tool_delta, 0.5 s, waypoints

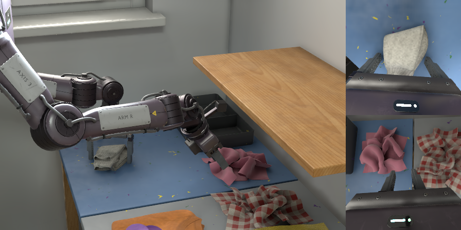R 132 759 1357, 50 83 24, 40 2 -92, 38. L -177 829 1496, -1 100 -8, 98 0 -18, 107. Base. Camera 845, 0 42 91, 100 -1 0

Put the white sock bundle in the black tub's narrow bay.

R500500500 L500500502500500500492 B500500500
